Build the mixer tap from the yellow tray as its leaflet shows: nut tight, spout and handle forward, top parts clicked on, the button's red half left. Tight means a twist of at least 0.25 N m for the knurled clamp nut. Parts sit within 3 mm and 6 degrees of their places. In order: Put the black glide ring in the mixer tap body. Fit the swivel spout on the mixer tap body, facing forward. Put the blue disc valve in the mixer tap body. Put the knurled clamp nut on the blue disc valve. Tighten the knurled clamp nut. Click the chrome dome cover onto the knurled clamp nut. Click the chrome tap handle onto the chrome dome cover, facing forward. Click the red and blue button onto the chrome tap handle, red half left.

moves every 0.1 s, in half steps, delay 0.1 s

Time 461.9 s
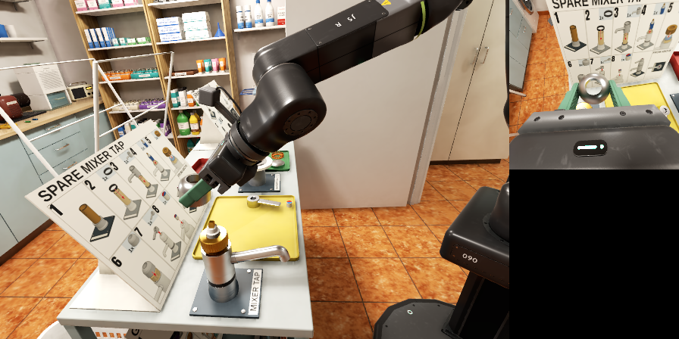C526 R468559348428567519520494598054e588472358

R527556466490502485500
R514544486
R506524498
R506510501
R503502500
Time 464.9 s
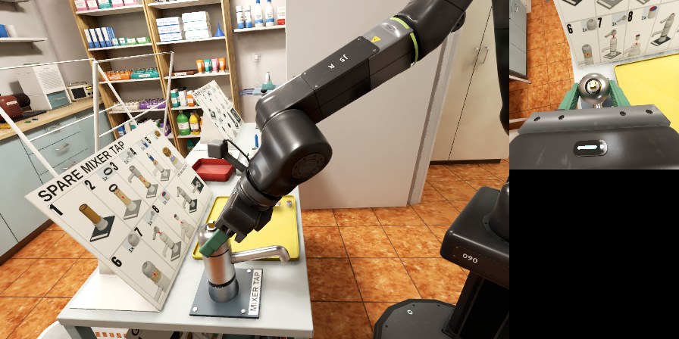C526 R474579341436576514521500598054e581476355

R503506500
R503500500
R503494500
R503492500
hold
hold
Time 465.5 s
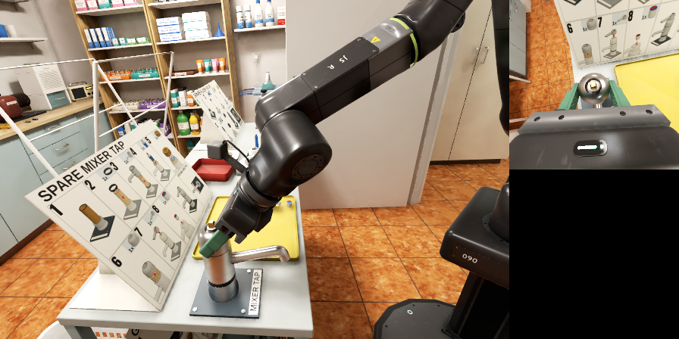C526 R474580341437576514521500598054e581477355

R503498500
hold
R503498500500500500500
hold
R503498500500500500511
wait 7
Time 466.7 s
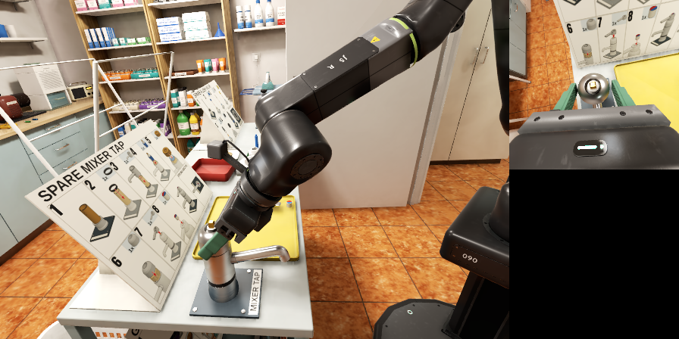C526 R474580341437576514521500598065e581477355

R509492498
R523470494
R540448496
R557438508500504500500
R561448528500508500500
R543482560500514500500
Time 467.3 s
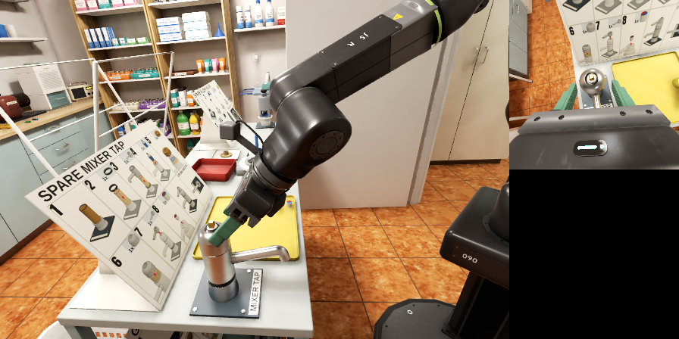C526 R483569342437576515523500597065e594468357

R523518587500518500500
R509536598500520500500
R506540597500520500500
R508540596503518500500
R508540596503518500500
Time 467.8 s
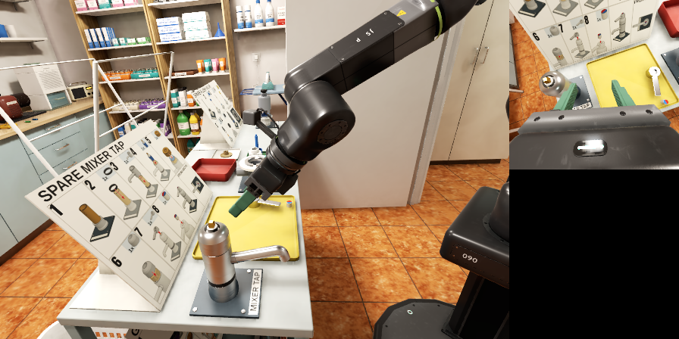C526 R487574363440576524537501593065e593469363

R507540595501520502500
R507542595501520502500
R507540595501518502500
R508540596500518500500
R507540595501520502500
